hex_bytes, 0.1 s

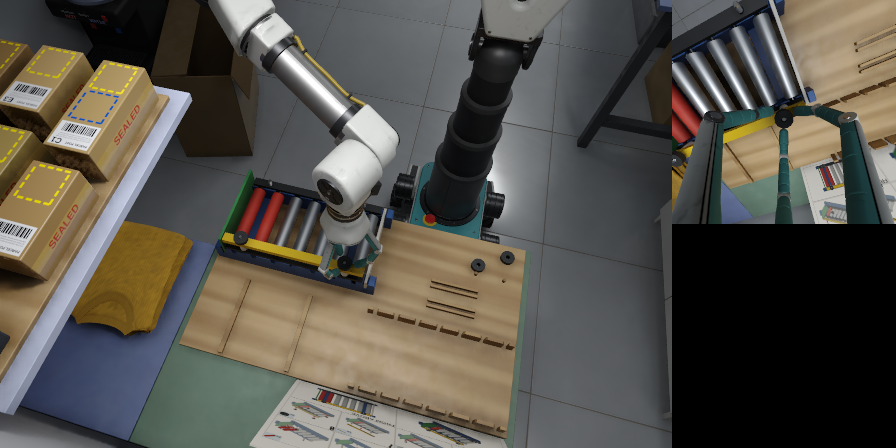R 3 869 404, -1 100 -1, 37 0 -93, 35, tips 0 -24 199, 21 12 199, -20 11 199. Base. Camera 1765, -1 87 49, 100 2 0

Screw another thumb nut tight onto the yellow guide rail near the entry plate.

8048007F87FC805534CCF800800800800800800800800800800800800
